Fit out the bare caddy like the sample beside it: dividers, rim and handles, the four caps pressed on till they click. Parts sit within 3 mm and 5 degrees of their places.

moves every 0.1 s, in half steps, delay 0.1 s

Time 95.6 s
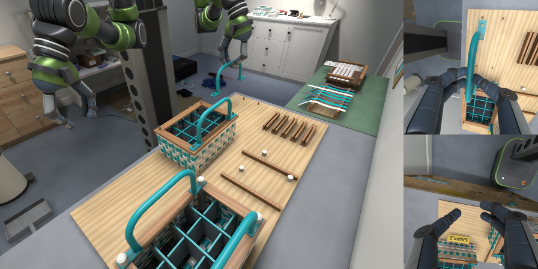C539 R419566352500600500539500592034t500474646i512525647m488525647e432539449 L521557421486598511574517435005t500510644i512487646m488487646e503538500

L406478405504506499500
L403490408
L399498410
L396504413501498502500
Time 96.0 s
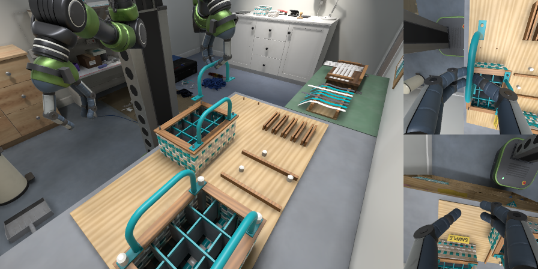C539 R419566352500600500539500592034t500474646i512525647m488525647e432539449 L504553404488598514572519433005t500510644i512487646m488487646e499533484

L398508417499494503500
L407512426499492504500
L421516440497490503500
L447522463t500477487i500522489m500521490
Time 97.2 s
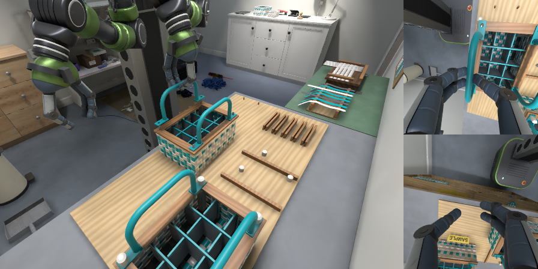C539 R419566352500600500539500592034t500474646i512525647m488525647e432539449 L481560385484598513576520438005t500510644i512488646m488487646e492526471

L503504503501500502500
L505512502504498505500
L505516502
L503518501
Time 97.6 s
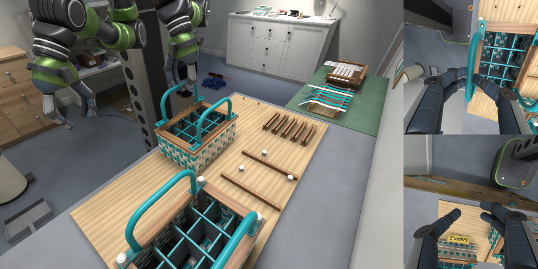C539 R419566352500600500539500592034t500474646i512525647m488525647e432539449 L482562385482597514576523439005t500510644i512488646m488487646e492526470

L501520502
L499522503
L499516504
hold
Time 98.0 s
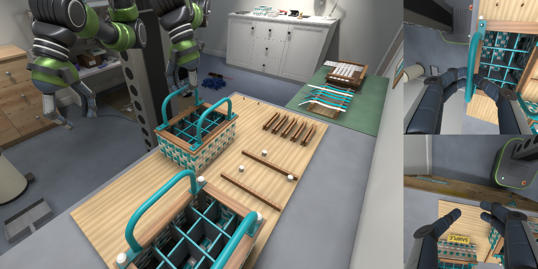C539 R419566352500600500539500592034t500474646i512525647m488525647e432539449 L482566385482597514576523439005t500510644i512488646m488487646e493526471

Lt500477488
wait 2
Lt500488495i500512495m500511495
Lt500500499i500501500m500501500
Lt500501500i500499500m500499500
Lt500502500i500497500m500497500
Lt500503500i500496500m500496500
Lt500506500i500495500m500495500
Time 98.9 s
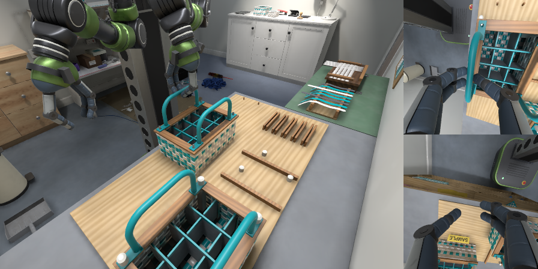C539 R419566352500600500539500592034t500474646i512525647m488525647e432539449 L482566385482597514576523439010t500513645i512485647m488485646e493526471

Lt500506500i500497500
Lm500499500
hold
Lt500501501
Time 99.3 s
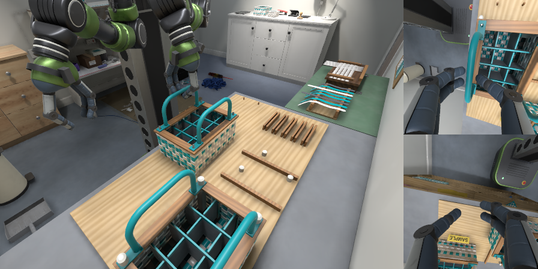C539 R419566352500600500539500592034t500474646i512525647m488525647e432539449 L482566385482597514576523439020t500518645i512482647m488481646e493526471

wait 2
L501484502
L499460503
L501432504498502501500
L508414510495504504500
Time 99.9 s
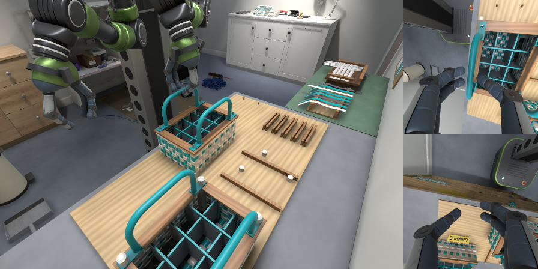C539 R419566352500600500539500592034t500474646i512525647m488525647e432539449 L482562385482597514576523439020t500519646i512482647m488482646e493526471

L520424523493508504500
L537456540492512507500
L552500560492512507500
L562538576494512508500
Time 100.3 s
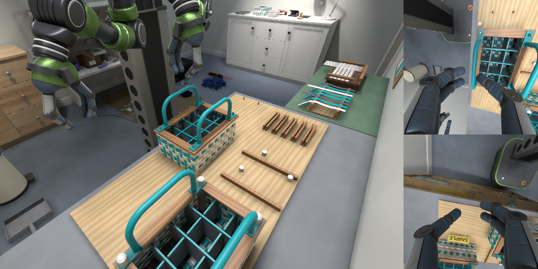C539 R419566352500600500539500592034t500474646i512525647m488525647e432539449 L486551389480597511572523434020t500519646i512482647m488482646e494527472

L567564585496510506500
L568578587495508504500
L563584586496506499500
L559586586495504498500
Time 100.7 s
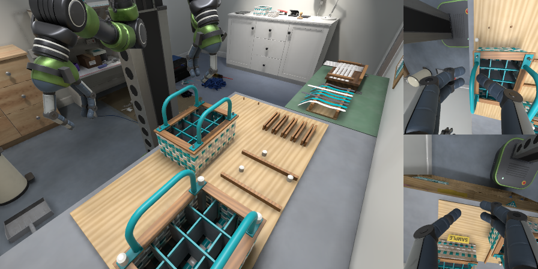C539 R419566352500600500539500592034t500474646i512525647m488525647e432539449 L498562403477597509567523429020t500519646i512482647m488482646e500535489

L551586582494502494500
L541586577490500491500
L522580558487498486500
L493570528481496481500
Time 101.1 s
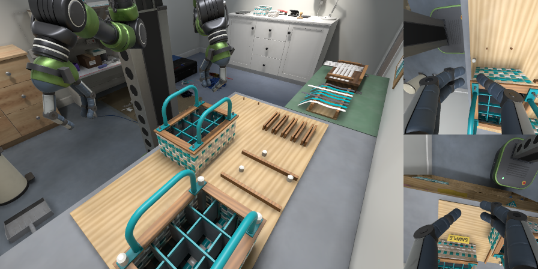C539 R419566352500600500539500592034t500474646i512525647m488525647e432539449 L506578417481598505567517427020t500519646i512482647m488482646e501539509

L470568498476496481500
L456578477477496482500
L463582472483498489500
L477572482
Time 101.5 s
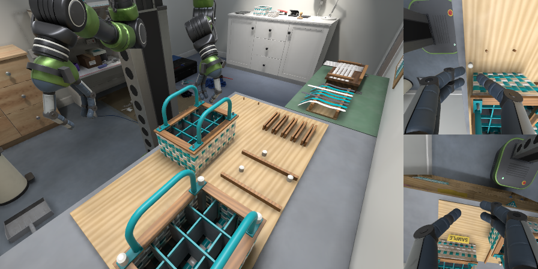C539 R419566352500600500539500592034t500474646i512525647m488525647e432539449 L501593416493599491569499428020t500519646i512482647m488482646e501540519

L491552492
L498532501498498501500
L501516502
hold
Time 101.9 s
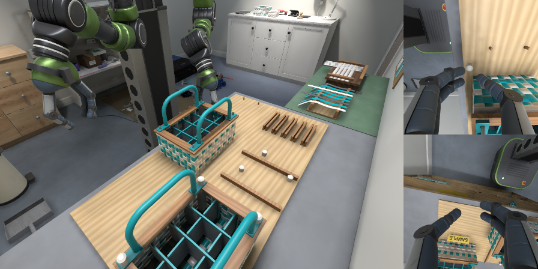C539 R419566352500600500539500592034t500474646i512525647m488525647e432539449 L500600414493599490570498428020t500519646i512482647m488482646e501540518

hold
L499500503
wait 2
L501518502
L501534502
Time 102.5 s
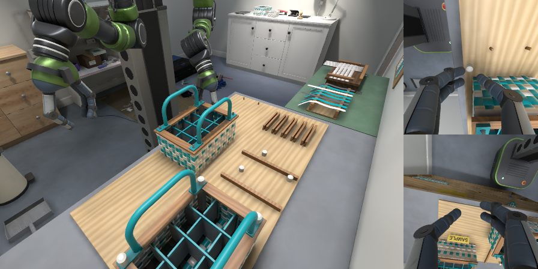C539 R419566352500600500539500592034t500474646i512525647m488525647e432539449 L500601414493599490570497429020t500519646i512482647m488482646e501540518

L501544502
L500538500
L501526502
hold
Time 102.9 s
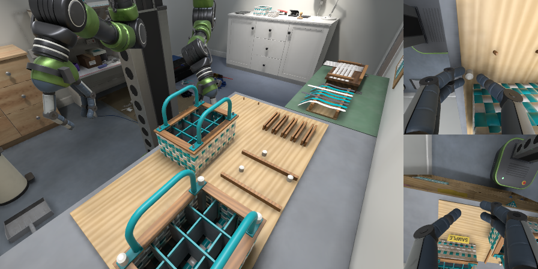C539 R419566352500600500539500592034t500474646i512525647m488525647e432539449 L500608414493599490570498428020t500519646i512482647m488482646e501540518

hold
hold
Lt500494500i500505500m500504500
hold
Lm500505500
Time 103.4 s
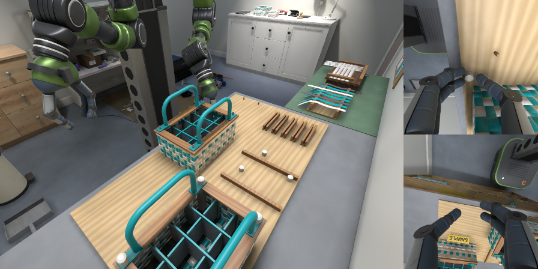C539 R419566352500600500539500592034t500474646i512525647m488525647e432539449 L500608414493599490570498429017t500517646i512483646m488483646e501540517

Lt500494499i500505500m500505500
Lt500494499i500504500m500505500
Lt500495500i500504500m500505500
Lt500499500i500501500m500501500
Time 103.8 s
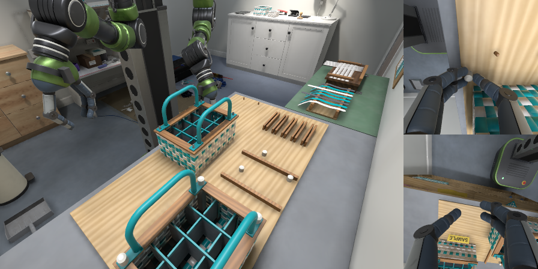C539 R419566352500600500539500592034t500474646i512525647m488525647e432539449 L500608414493599490570498429006t500511646i512487647m488488647e501540517

Lt500497498i500503499m500503498
L501490502t500496497
L501474502t500494498i500505499m500504499
L501454504t500495499m500504499
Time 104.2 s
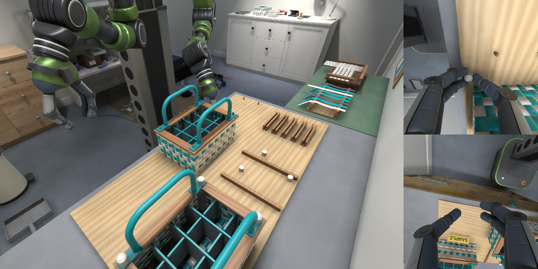C539 R419566352500600500539500592034t500474646i512525647m488525647e432539449 L500608414493599490570498429005t500510645i512487647m488488646e501540517

L508444510
L520440523498502501500
L540442537495506504500
L543442534496508506500
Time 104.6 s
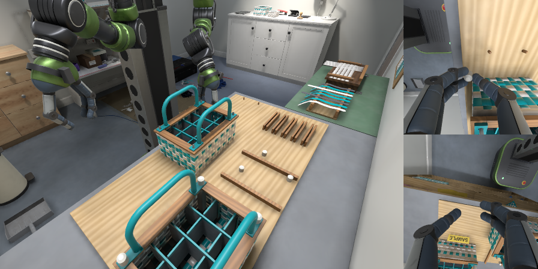C539 R419566352500600500539500592034t500474646i512525647m488525647e432539449 L504597417492599489569497428005t500510646i512488647m488488647e501540522

L531440517499510504500
L506432485503512503500
L479424457507516502500
L462420437509522501500
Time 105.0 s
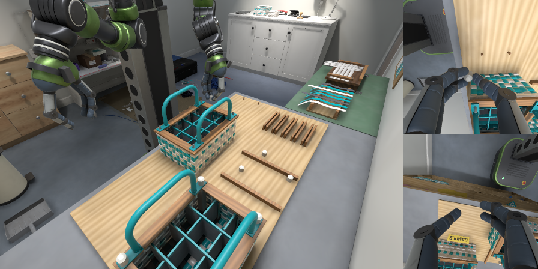C539 R419565352500600500539500592034t500474646i512525647m488525647e432539449 L507587418489599489565499424005t500510646i512488647m488488647e501540524

L453420429508528499500
L458436438506530498500
L468460456501528497500
L481490477499522498500
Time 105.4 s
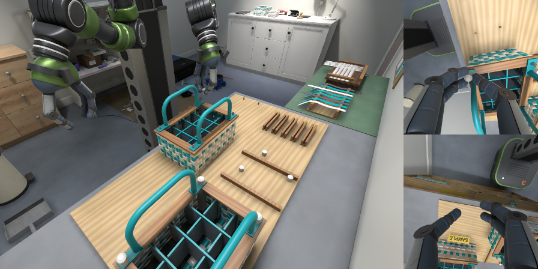C539 R419566352500600500539500592034t500474646i512525647m488525647e432539449 L499574405489599496550502413005t500510646i512488647m488488647e500539507

L490514491
L497524499498506501500
L499520503
L501512502
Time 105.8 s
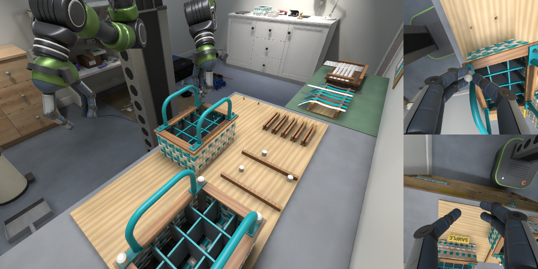C539 R419566352500600500539500592034t500474646i512525647m488525647e432539449 L498577404489599496545502410005t500510646i512488647m488488647e500539506

hold
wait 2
L499500504
hold
hold
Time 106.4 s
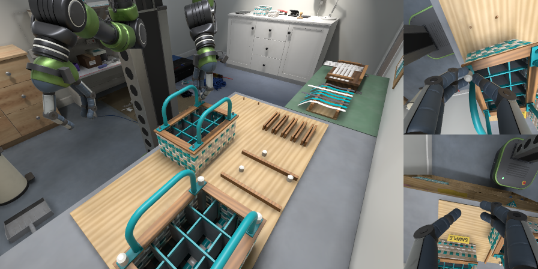C539 R419566352500600500539500592034t500474646i512525647m488525647e432539449 L498578404488599496545502411005t500510646i512488647m488488647e500539506

hold
L499502503
L498504501
L498506501
L496506499
L496506501
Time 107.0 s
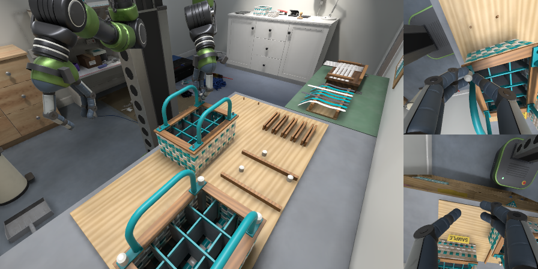C539 R419566352500600500539500592034t500474646i512525647m488525647e432539449 L498579404488599496545502411005t500510646i512488647m488488647e500539507

L496504501
L499506503
L499508503
L499508503
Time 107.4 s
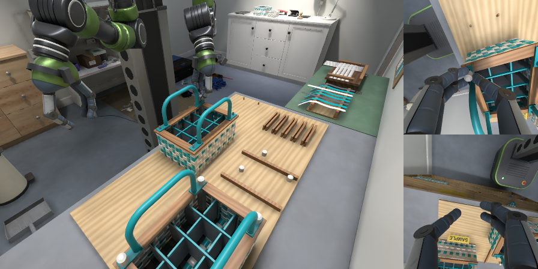C539 R419566352500600500539500592034t500474646i512525647m488525647e432539449 L497580403488599496545502411005t500510646i512488647m488488647e500539506

L501508502
hold
hold
hold
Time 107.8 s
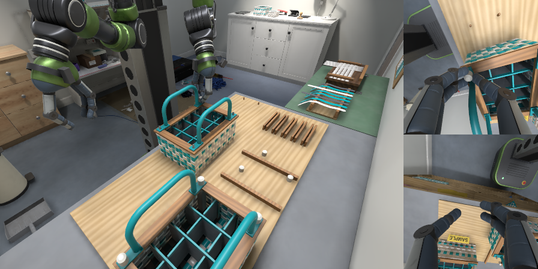C539 R419566352500600500539500592034t500474646i512525647m488525647e432539449 L497581403488599496545502411005t500510646i512488647m488488647e500539507

Lt500497499i500504498m500503499
Lt500499500i500501500m500501500
Lt500501500i500499500m500499500
Lt500502500i500497500m500498500
